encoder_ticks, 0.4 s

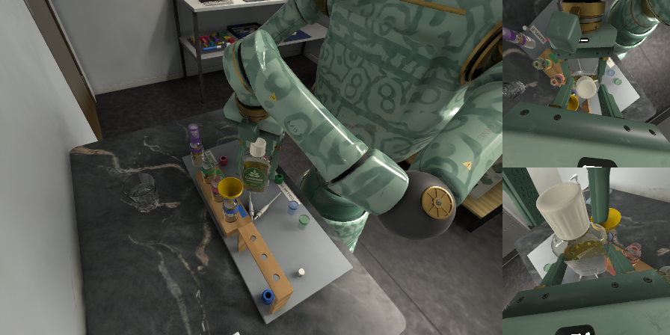R joints 45 32 -73 122 32 -57 50, 424 32 149, 51 67 -54, 80 -60 -1, 72. L joints 74 18 -61 98 136 -137 -15, 426 34 241, -21 -16 -97, -61 79 0, 46. Torso joints 321. Base. Camera 645 369 607, -35 -57 -74, -88 47 6
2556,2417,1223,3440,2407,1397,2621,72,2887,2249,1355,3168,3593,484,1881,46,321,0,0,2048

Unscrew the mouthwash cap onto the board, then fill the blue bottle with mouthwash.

2556,2417,1223,3442,2407,1397,2622,64,2896,2246,1341,3180,3580,481,1896,46,321,0,0,2048
